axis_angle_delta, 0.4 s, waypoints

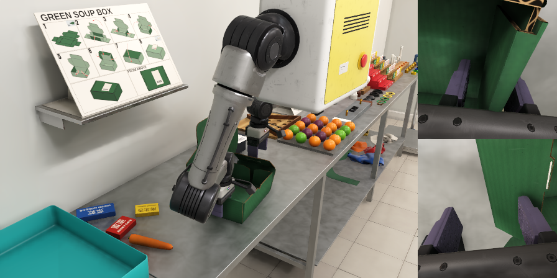R 309 -222 130, 0 0 -100, -17 99 0, 75. L 256 67 32, 0 0 -100, -18 98 0, 44. Base. Camera -441 942 763, 60 -70 -39, -76 -65 0

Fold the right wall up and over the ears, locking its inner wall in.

right position: -1.0 5.7 -1.7; gripper: 7.5
left position: -0.2 0.1 -0.9; rotation: 0.86 0.51 0.02 0.3
base: 0.0 0.0 0.0
